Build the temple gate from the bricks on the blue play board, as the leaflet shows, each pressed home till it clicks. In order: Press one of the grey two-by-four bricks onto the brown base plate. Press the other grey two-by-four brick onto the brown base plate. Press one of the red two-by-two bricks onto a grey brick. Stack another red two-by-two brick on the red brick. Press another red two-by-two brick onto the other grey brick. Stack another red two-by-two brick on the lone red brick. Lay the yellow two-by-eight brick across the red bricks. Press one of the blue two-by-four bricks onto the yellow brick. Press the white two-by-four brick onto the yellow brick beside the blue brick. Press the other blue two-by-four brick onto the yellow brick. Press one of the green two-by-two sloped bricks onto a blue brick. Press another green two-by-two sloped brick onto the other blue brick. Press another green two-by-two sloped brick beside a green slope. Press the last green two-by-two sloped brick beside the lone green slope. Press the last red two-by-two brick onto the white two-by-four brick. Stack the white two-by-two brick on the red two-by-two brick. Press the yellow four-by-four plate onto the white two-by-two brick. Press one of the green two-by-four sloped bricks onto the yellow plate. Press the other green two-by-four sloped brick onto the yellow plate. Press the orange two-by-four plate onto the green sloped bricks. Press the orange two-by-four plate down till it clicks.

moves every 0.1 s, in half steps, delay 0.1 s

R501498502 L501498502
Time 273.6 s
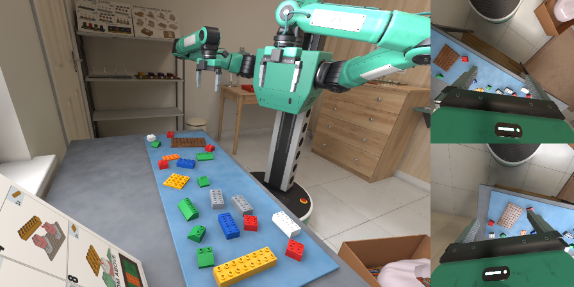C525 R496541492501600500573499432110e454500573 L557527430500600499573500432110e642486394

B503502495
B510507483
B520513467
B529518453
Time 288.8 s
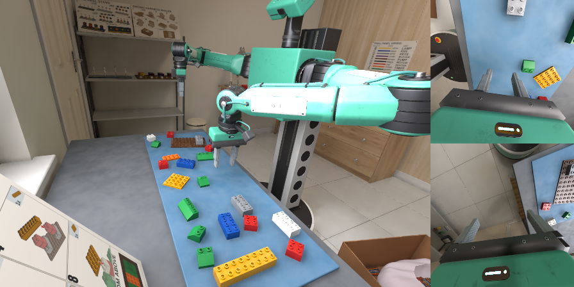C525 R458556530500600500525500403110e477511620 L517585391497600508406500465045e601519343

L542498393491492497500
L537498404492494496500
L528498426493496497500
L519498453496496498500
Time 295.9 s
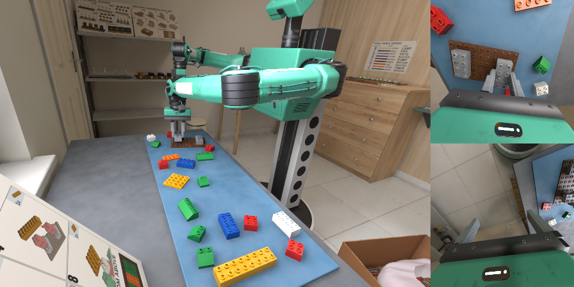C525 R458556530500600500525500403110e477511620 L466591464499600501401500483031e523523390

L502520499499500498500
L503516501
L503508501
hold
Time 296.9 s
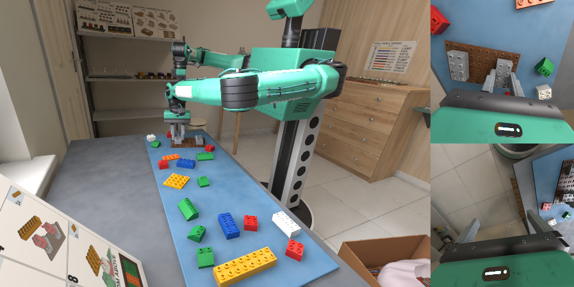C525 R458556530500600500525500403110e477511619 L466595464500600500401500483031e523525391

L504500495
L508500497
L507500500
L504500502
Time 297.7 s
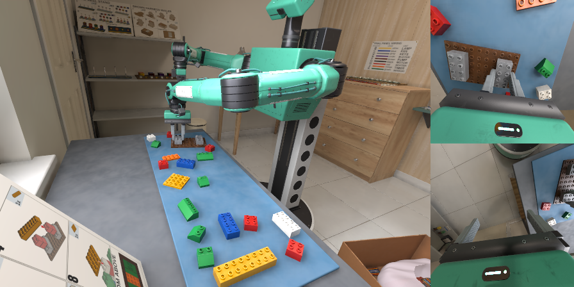C525 R458556530500600500525500403110e477511619 L466595464500600500401500483031e523525390

L503526498
L503526498
hold
hold
L503510498
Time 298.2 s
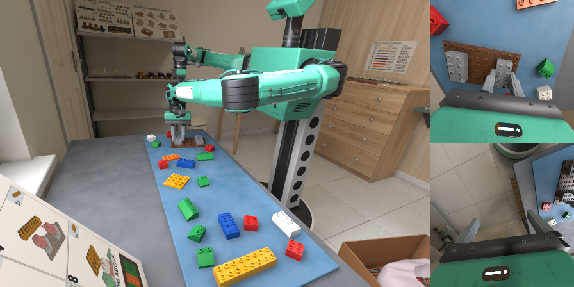C525 R458556530500600500525500403110e477511619 L466596464500600500401500483031e523526390

L503500498500500500500
L502498499
L502498499500500500511
hold
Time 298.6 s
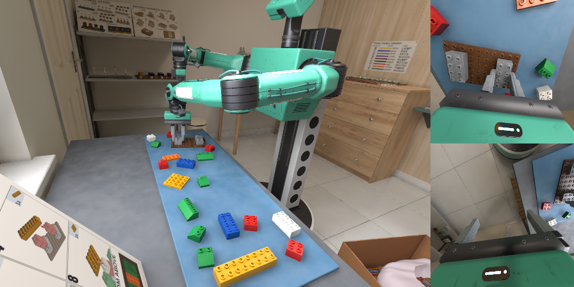C525 R458556530500600500525500403110e477511619 L466596464500600500401500483031e523526390

hold
hold
L502494499
L502482499
L503468501
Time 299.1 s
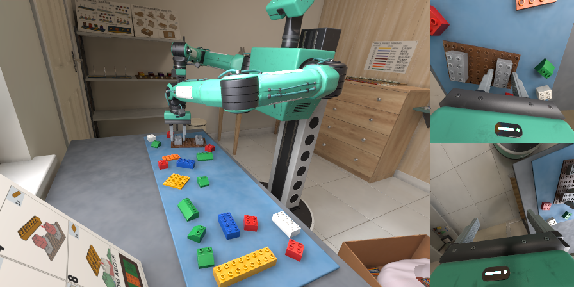C525 R458556530500600500525500403110e477511620 L466595464500600500401500483042e523526390

L497460507
L491460516500502500500e488476518
L481472532500506500500
L470484549500508500503
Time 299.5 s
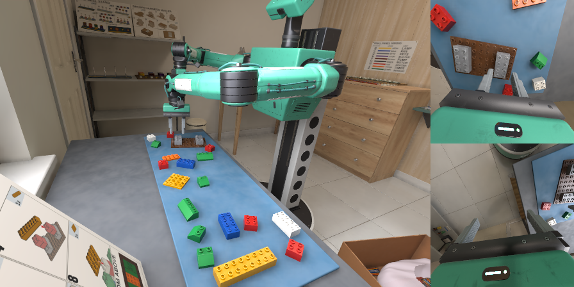C525 R458556530500600500525500403110e477511620 L464587466500600500401500484042e522522391

L461492560500508500500
L458494564500508500500
L467496551498506501500
L479496533499504503500
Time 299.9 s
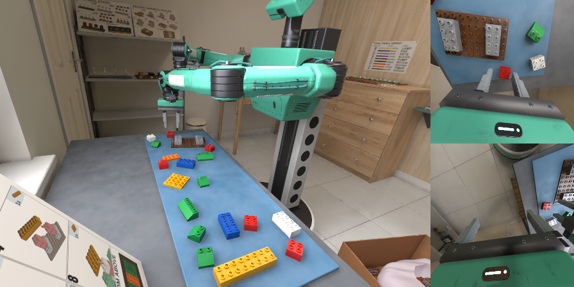C525 R458556530500600500525500403110e477511620 L456585480501600500400501490045e515522405

L491496516
hold
hold
hold
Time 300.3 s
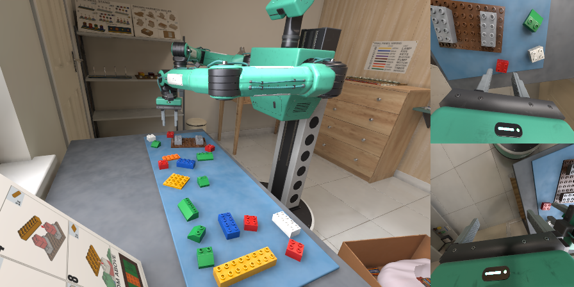C525 R458556530500600500525500403110e477511619 L453585483500600500400500491045e513522411

hold
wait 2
L502510499500502500500e497502507
L503524498e497508507
L504536499
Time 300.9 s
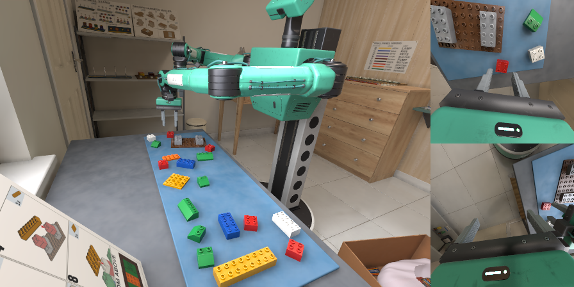C525 R458556530500600500525500403110e477511619 L453586483500600500400500492045e513522411

L504542499
L503538498
L503530498
L502514499
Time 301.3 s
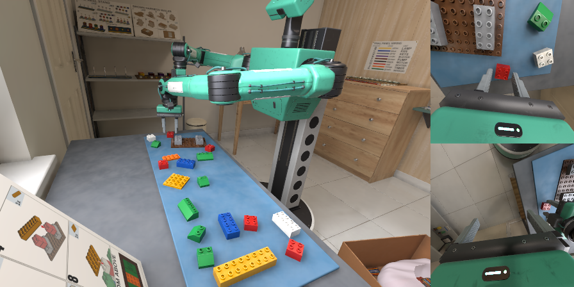C525 R458556530500600500525500403110e477511619 L454595483500600500400500492045e513526411

hold
hold
L504498499500500500474
hold
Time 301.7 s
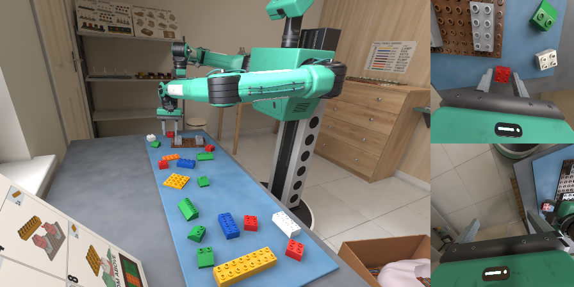C525 R458556530500600500525500403110e477511619 L453597483500600500400500492045e513528411

L502498499
hold
L503496501
L503482501
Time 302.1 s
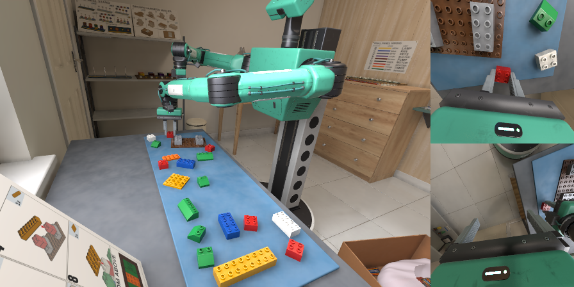C525 R458556530500600500525500403110e477511619 L454597483500600500400500492031e513528411

L503464498
L506452494
L508450487500498500500e504472485
L518462473500496500500e508476473
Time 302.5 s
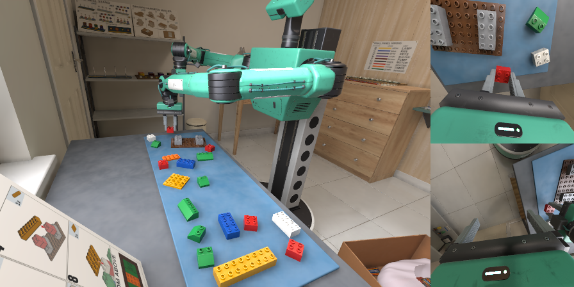C525 R458556530500600500525500403110e477511619 L454589482500600500400500492031e513525410

L532476457500494500500e520486451
L542482441502492499500e529494435
Re499496498 L547484433502490499500e534490432
L542494443500492500500
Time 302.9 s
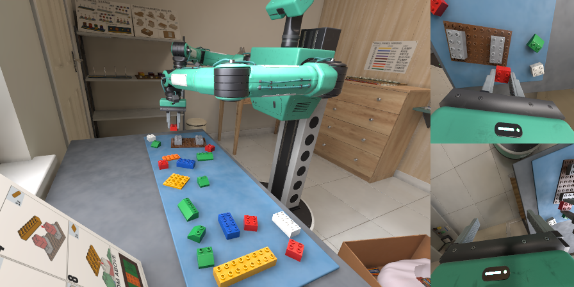C525 R458556530500600500525500403110e477510619 L461584471499600500401499487031e518520399

L528500460499494498500
L514510478
L509520492
L505514497
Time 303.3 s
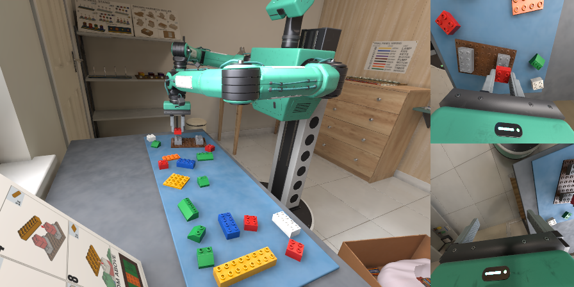C525 R458556530500600500525500403110e477511620 L466586464500600500401500483031e523520390

hold
hold
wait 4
L503508501501500502500
L502518499
